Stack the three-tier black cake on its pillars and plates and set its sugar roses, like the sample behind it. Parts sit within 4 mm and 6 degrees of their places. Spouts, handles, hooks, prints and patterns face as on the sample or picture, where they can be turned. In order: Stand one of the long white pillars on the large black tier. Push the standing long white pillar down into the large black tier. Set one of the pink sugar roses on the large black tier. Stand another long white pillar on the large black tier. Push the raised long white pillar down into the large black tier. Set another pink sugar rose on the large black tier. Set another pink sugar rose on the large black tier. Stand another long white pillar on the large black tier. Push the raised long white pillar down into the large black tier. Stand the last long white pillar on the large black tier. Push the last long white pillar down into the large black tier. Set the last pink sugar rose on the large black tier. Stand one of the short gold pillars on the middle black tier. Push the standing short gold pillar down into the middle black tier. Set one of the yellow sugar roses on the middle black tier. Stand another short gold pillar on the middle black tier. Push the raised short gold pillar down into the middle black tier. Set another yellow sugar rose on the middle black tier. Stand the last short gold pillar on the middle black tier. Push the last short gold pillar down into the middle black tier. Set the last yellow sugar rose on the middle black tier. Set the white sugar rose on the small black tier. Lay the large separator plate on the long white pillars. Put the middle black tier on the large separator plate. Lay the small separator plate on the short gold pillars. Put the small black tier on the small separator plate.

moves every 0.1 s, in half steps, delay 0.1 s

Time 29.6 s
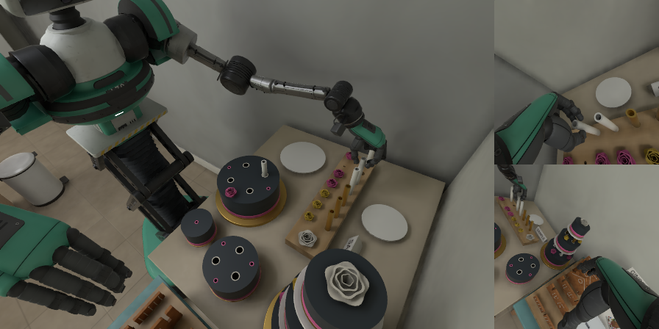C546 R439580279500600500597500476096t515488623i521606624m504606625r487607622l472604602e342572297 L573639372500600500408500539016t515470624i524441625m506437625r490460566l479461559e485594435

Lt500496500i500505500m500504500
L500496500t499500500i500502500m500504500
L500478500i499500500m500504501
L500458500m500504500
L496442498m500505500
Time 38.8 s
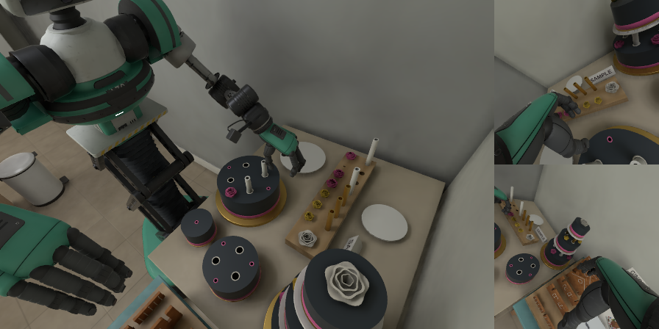C546 R439580279500600500597500476096t515488623i521606624m504606625r487607622l472604602e342572297 L515631365500600500407500537048t515485625i523422626m506422625r490460566l479461560e469616450

L596542537500466500500
L596542535500466498500
L596542535500468498500
L596542535500468498500
L594540535500470498500
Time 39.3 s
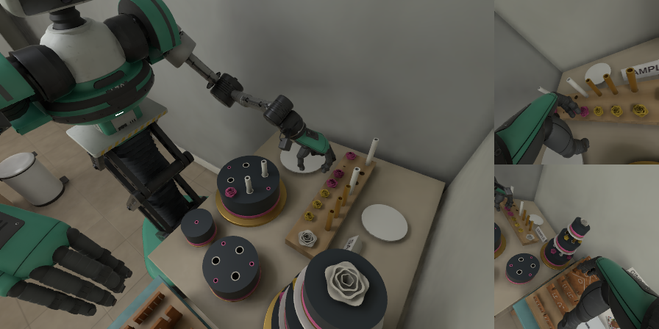C546 R439580279500600500597500476096t515488623i521606624m504606625r487607622l472604602e342572297 L539642374499600500400499509048t515485625i523422626m506422625r490460566l479461560e471614449

L589538532500474498500
L583536530500478498500
L567528524500484498500
L546518516500490498500
L523508508
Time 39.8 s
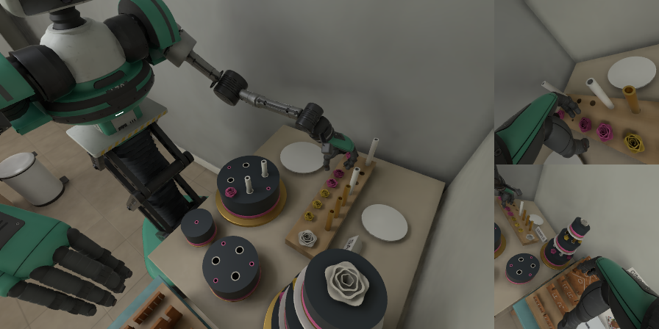C546 R439580279500600500597500476096t515488623i521606624m504606625r487607622l472604602e342572297 L560651381499600500401499489048t515485625i523422626m506422625r490460566l479461560e476608442

hold
hold
hold
hold
L500516498502498500500t500494499i500505499m500505500
L500530496
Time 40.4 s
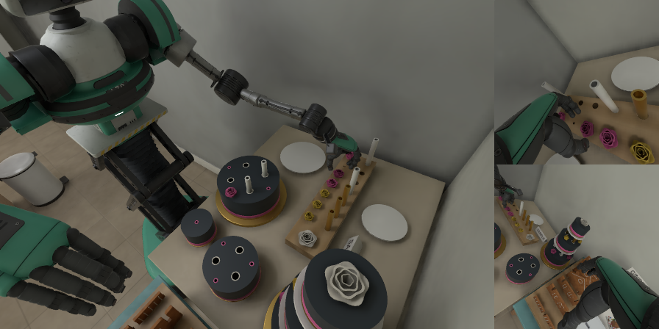C546 R439580279500600500597500476096t515488623i521606624m504606625r487607622l472604602e342572297 L562652382500600500401500488048t515485625i523422626m506422625r490460566l479461560e477607441

L498536496t500495500i500505500
L500530500t500496500i500504500m500505500
L500520502t500497500i500504500m500505500
Lt500496500i500504500
Lt500496500i500504500m500505500
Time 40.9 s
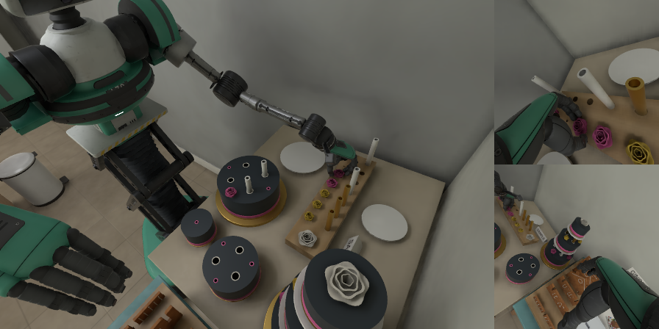C546 R439580279500600500597500476096t515488623i521606624m504606625r487607622l472604602e342572297 L562660381500600501401500488032t515478624i523430625m506430625r490460566l479461560e476607439

Lt500496500i500504500m500505500
Lt500501500i500504500m500505500
L500496500t500498500i500499500m500501500
L500478500t501493499i500501500m500501499r500500499l500500499
L498456500t501487497i500503499m500502498r500500497l500500497e509494513
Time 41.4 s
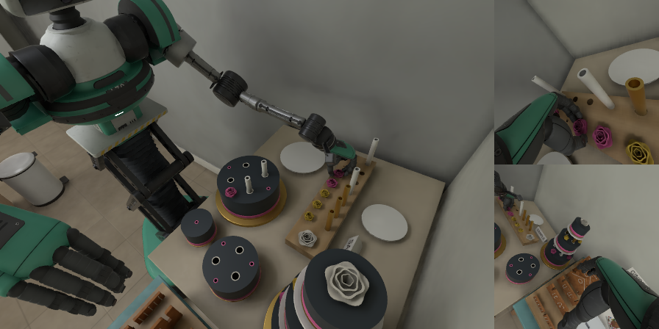C546 R439580279500600500597500476096t515488623i521606624m504606625r487607622l472604602e342572297 L562659381500600501401500488029t515477625i524433625m506434626r490460566l479461560e476607439

L490440501t501487497i499505499m500505498l501500497
L478436502m500506498r500500497
L446442503i499506499m500507498r500500497l501499497
L416450508
L395462512r500500497
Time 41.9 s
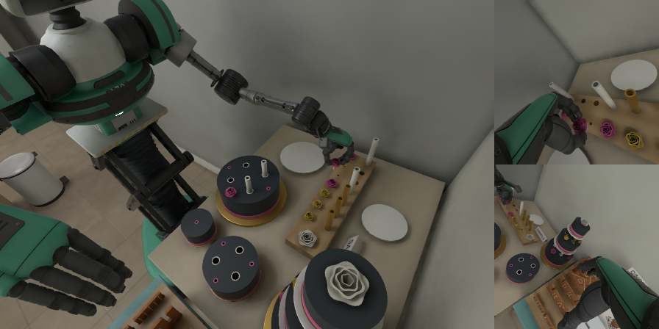C546 R439580279500600500597500476096t515488623i521606624m504606625r487607622l472604602e342572297 L556646381501600500401501488026t515474624i523433625m506433625r490460562l479461556e476608444

L387468513r500499497l500500498
L383474513
L381474513i499506498r500499497l500500498
L383474513e467522533
L384474511e470518527
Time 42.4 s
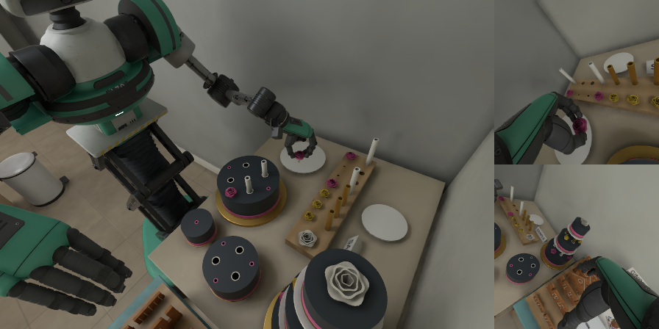C546 R439580279500600500597500477096t515488623i521606624m504606625r487607622l472604602e342572297 L525637385501600500401501488026t515474624i524433625m506433625r490459558l479460553e467618455

L389476512r500499499l500499499e472518521
L397484512
L422498507
L450510505t500489498r499499499l500499499
L476512502
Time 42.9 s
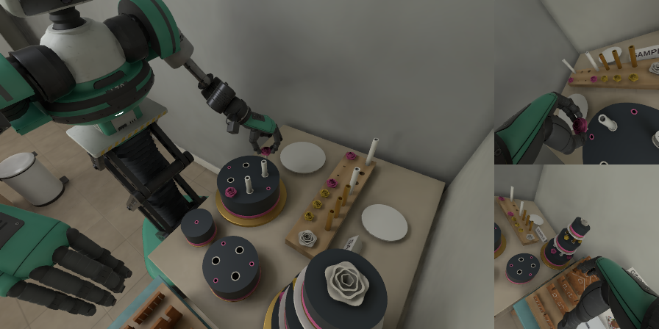C546 R439580279500600500597500476096t515488623i521606624m504606625r487607622l472604602e342572297 L501633388501600500401501488026t515474624i524433625m506433625r490458557l478459552e459622460

hold
hold
hold
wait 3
L498510502500502500500t501485496i499506499m500507498r500499500
L496518504500504500500t501484496i499507499m500508498
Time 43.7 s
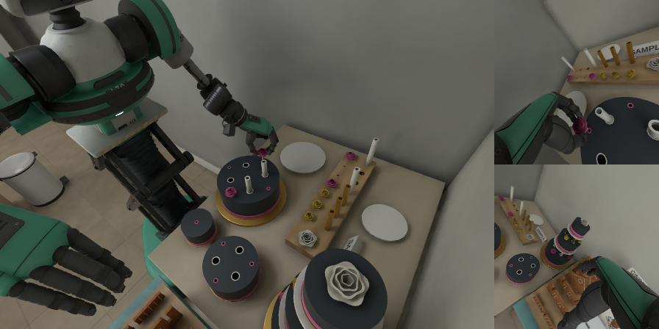C546 R439580279500600500597500476096t515488623i521606624m504606625r487607622l472604602e342572297 L499635388500600500401500488026t515475625i524434625m506434625r490458556l478458551e458623461

L498524504i499507498m500508497
L500522502
L500526500
L500528500
L500528500
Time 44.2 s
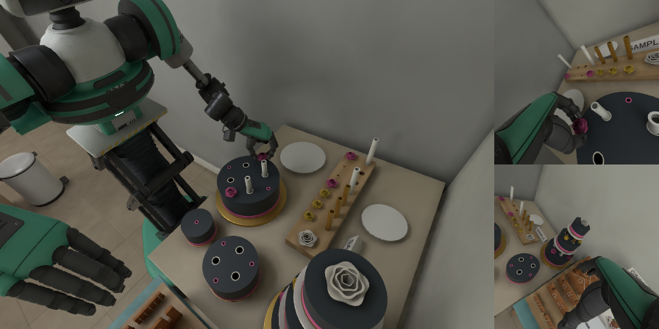C546 R439580279500600500597500476096t515488623i521606624m504606625r487607622l472604602e342572297 L499640388500600500401500489025t515474624i524434625m506434625r490457556l478458551e456623464

L500524502
hold
hold
L500504500
hold
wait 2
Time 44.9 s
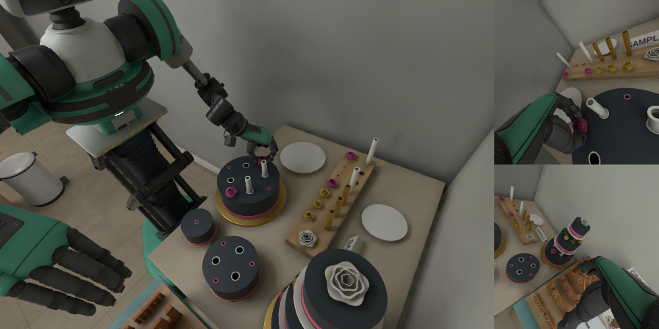C546 R439580279500600500597500476096t515488623i521606624m504606625r487607622l472604602e342572297 L499644389500600500401500489025t515474624i524434625m506434625r490457556l478458551e455624465

L500500500t500492498i500503499m500504499
L500498500t500499500i500501500m500501500
L500496500t500501500i500499500m500499500
L500494500t500501500i500498500m500498500
L500488500t500502500i500498500m500498500
L500480500t500502500i500497500m500497500
L500474500t500508500i500492500m500492500r500502503l500501503
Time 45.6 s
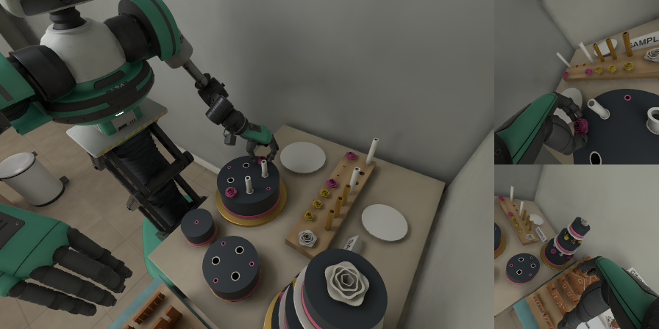C546 R439580279500600500597500476096t515488623i521606624m504606625r487607622l472604602e342572297 L499642389500600501401500489031t515477625i524431625m507431625r490457556l478458551e455624464

L502470500i500492500m500492500r500503504
L510464501r500502506l501502506
L522462504m500497500l501501504e524488494
L547476508i500499500l500500503
L571494511r500500502l500500502
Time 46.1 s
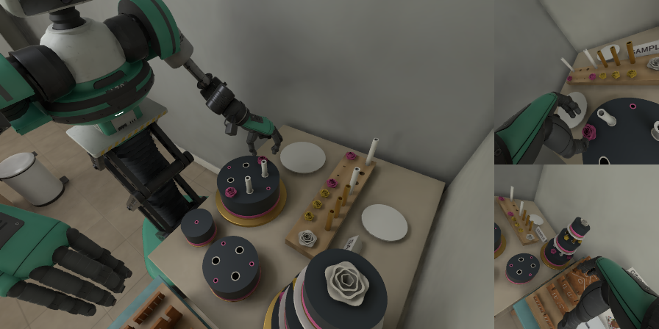C546 R439580279500600500597500477096t515488623i521606624m504606625r487607622l472604602e342572297 L502634389500600501401500489047t515484625i524423625m507423625r490460562l478460557e458622462

L590512514498500500500r500500502
L600522517r500500502
L606528518r500500502l501500501
L606528518r500500502
L606528518
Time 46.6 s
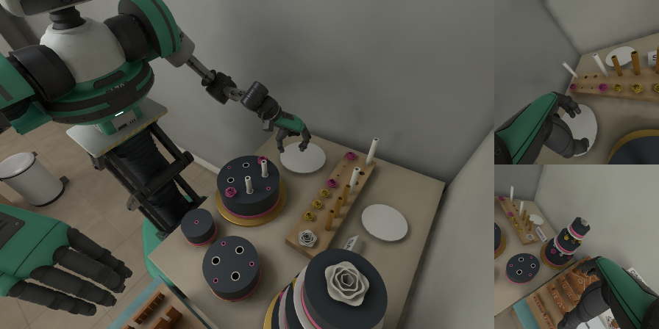C546 R439580279500600500597500476096t515488623i521606624m504606625r487607622l472604602e342572297 L526638392500600500401500489047t515485625i524423625m507422625r490460565l479460559e464619463

L606528518l500501501
L606530516
L606528516500498498500
L604528516
L604528516
